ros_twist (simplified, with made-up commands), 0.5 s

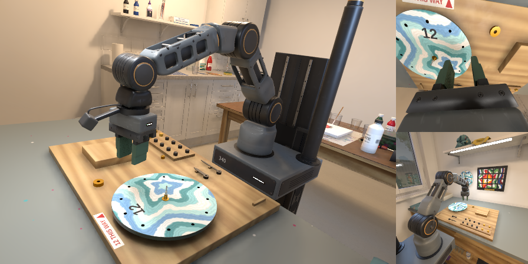R 607 36 133, 0 0 -100, 29 -96 0, 37. Base. Camera 858 517 393, -64 -69 -33, -75 65 12

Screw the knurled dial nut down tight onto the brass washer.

twist: {linear: {x: 0.050, y: -0.092, z: -0.021}, angular: {x: 0.00, y: -0.01, z: 0.68}}
gripper: {position: 0.037}
cmd_vel: {linear: {x: 0.000, y: 0.000}, angular: {z: 0.000}}
